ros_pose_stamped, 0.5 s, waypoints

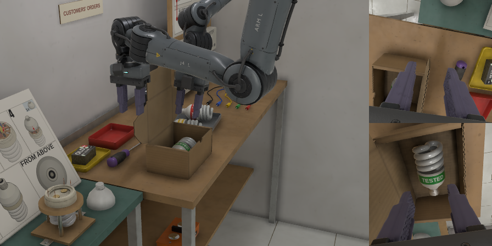R 394 -48 162, 8 16 -98, -99 -7 -9, 46. L 456 158 227, 0 0 -100, 100 9 0, 39. Base. Camera -236 1160 661, 44 -82 -37, -88 -47 0
right_pose: {position: {x: 0.3943, y: -0.0477, z: 0.1615}, orientation: {x: -0.733, y: 0.675, z: 0.023, w: 0.085}}
right_gripper: {position: 0.0462}
left_pose: {position: {x: 0.4560, y: 0.1583, z: 0.2274}, orientation: {x: 0.676, y: 0.737, z: 0.000, w: 0.001}}
left_gripper: {position: 0.0395}
base: {forward: 0.0000, left: 0.0000, turn_left: 0.000}

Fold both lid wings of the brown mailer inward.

right_pose: {position: {x: 0.4064, y: -0.1453, z: 0.2160}, orientation: {x: -0.734, y: 0.678, z: 0.010, w: 0.037}}
right_gripper: {position: 0.0402}
left_pose: {position: {x: 0.4559, y: 0.1579, z: 0.2275}, orientation: {x: 0.675, y: 0.738, z: 0.000, w: 0.001}}
base: {forward: -0.0001, left: 0.0001, turn_left: 0.000}
